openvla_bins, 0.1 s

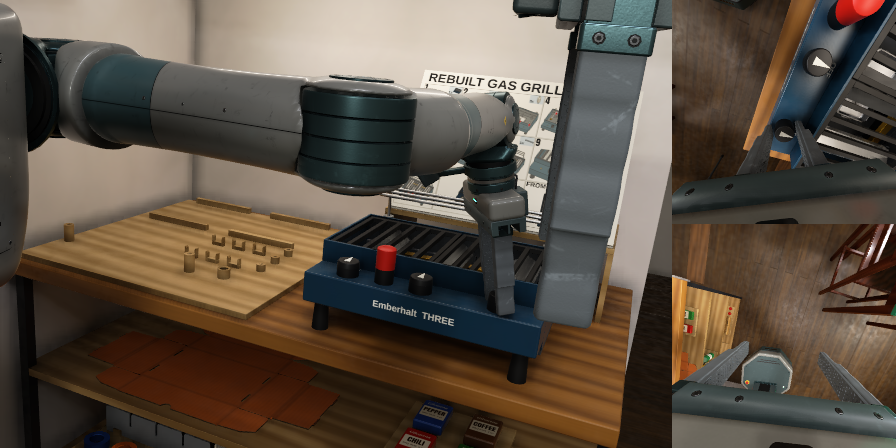R 124 16 368, -8 96 27, -29 24 -92, 128. L 234 107 968, 13 94 30, -9 -29 95, 42. Base. Camera 468, 8 -96 -27

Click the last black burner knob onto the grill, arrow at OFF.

128 128 128 128 128 128 255 128 122 126 128 128 129 99 128 128 128
